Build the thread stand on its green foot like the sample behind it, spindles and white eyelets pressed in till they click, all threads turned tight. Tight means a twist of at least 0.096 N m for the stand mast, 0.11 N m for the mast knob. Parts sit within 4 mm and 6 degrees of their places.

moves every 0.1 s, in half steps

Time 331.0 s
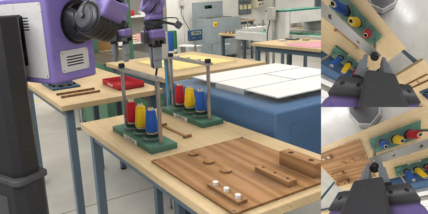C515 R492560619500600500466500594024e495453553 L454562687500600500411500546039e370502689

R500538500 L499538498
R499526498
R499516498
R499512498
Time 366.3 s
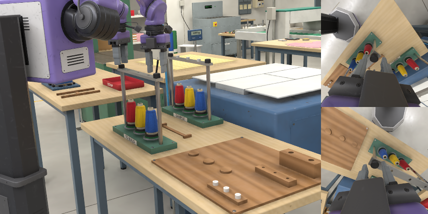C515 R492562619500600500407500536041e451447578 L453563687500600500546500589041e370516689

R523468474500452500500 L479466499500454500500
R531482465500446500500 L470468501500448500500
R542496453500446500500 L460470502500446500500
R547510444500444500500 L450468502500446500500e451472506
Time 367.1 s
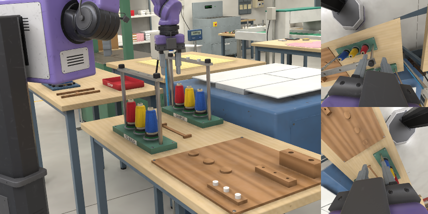C515 R505564603500600500402500481041e464444568 L439554687501600501494499600041e357507691

R564562399500444500500 L412470502498444501500
R564570391500444500500e602518458 L407470503498444501500
R562576385500444500500e607526454 L403472504498444501500
R559582380500446500500e607534451 L400474504498444501500
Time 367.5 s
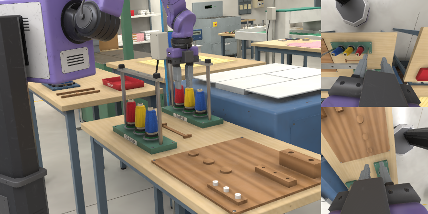C515 R515574587499600500411499454030e479446562 L425549688501600500466500594041e343502690

R554586376499446498500e603542449 L397476504498444501500
R550590374499446498500e601548446 L397478504500444503500
R546592372500444497500e597556445 L399480505500444503500
R540594372500444497500e593562440 L400482504500444503500
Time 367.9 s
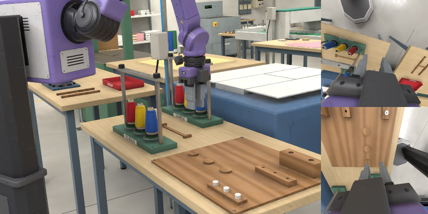C515 R523587569499600500427500432030e495453554 L411546688500600500440500580041e329501686

R536596373500444497500e586568438 L403484504500444500500
R531596374499444498500e581574434 L404486503500444500500
R525596379499444498500e572578433 L407490503500446500500
R522594384499446498500e564580433 L413492504498446501500
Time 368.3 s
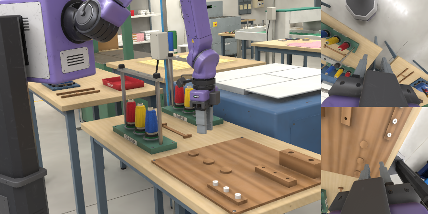C515 R527601551500600500450500414030e507463543 L397544689501600500420501560041e315503679

R517592391499446498500e554580433 L419496504500446503500
R513588399500446500500e545580435 L426500504500444503500
R511584409500444500500e537576441 L436502503500444503500
R507578420500444500500e531572449 L443506503498444501500
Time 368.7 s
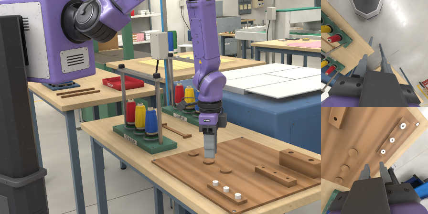C515 R529614536499600500476500403030e515475533 L386544689500600500406500535041e306506673

R507570435499444498500e524566457 L453510502498444501500
R502564449499446498500e520560468 L463514502500446500500
R502550467499452498500e516548482 L476516502500452500500
R501538479500462500500e513536494 L486514501501462502500
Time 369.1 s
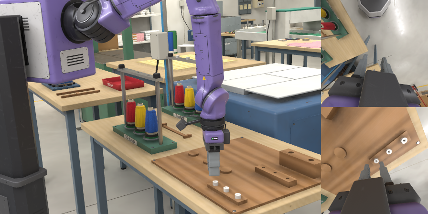C515 R530624529500600500502500400030e518485527 L380546689501600500400501509041e301509668

R501522489500476500500e507520497 L494510502500474500500
hold
R502504499 L498504501
hold
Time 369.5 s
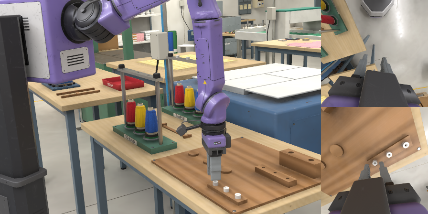C515 R530626528500600500510500401030e519488526 L380547689500600500400500501041e301510668

hold
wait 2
R503512497
R505524496
R505530496
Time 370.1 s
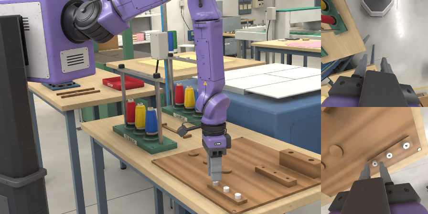C515 R530627528500600500510500401030e520489526 L380547689500600500400500501041e301510667

R504530499
hold
R500512500
hold
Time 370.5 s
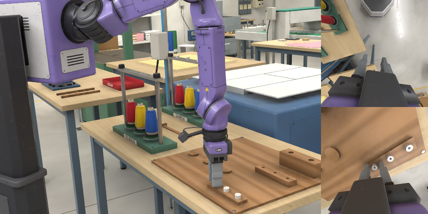C515 R531631528500600500510500401030e521492527 L380547689500600500400500501041e301510667

R500500500502500499470
R500500500
hold
hold
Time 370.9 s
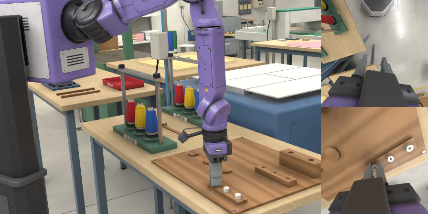C515 R531631528500600501510500401014e521493527 L380547689500600500400500501041e301510667

hold
hold
R500476503500498500500
R500450513500494500500
R502422540500490500500
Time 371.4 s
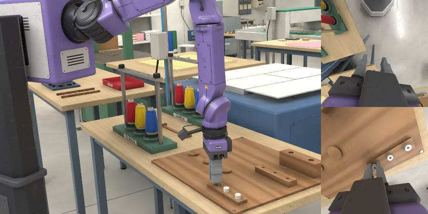C515 R531627528500600501512500401014e520490526 L380547689500600500400500501041e301510667

R500408570500488500500
R498404599498488501500
R496406619498488501500
R494412632498490501500e469424569
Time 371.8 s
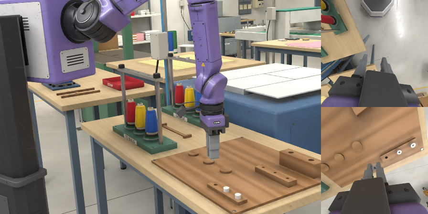C515 R531613542500600500518500402014e516478533 L380547689500600500400500501041e301510667

R490418637500490500500e465432565
R486422638500490500500
R483426640
R478428641500492500500
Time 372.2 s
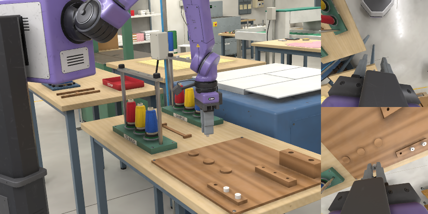C515 R529602562501600500522500402014e511468543 L380547689500600500400500501041e301510668

R474430642501492502500
R468430642501492502500
R464432640501492502500e467468542
R459432639500492500500e467472545
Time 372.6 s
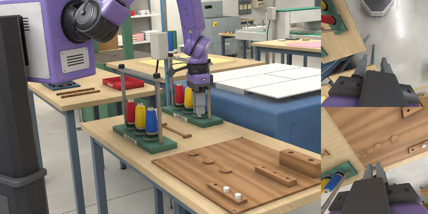C515 R525591583500600500526500403014e505462552 L380547689500600500400500501041e301510668

R456434639500492500500
R452436640500492500500
R446438639501492502500
R439438637501492502500
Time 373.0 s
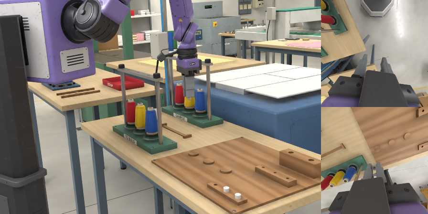C515 R518582604501600499529499404014e500458559 L380547689500600500400500501041e301510667

R435440635
R430440632501494502500e463490556
R426442630501492502500e463494556
R419444628501492502500e461498557
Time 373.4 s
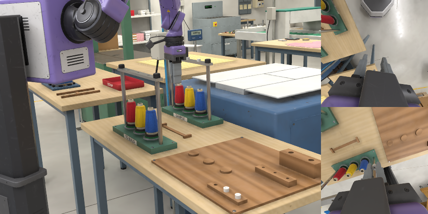C515 R507573624500600500533499406014e494456568 L380547689500600500400500501041e301510667

R415446626501492502500e460500561
R409448623500492500500e456502564
R406450623500492500500
R401452619500492500500
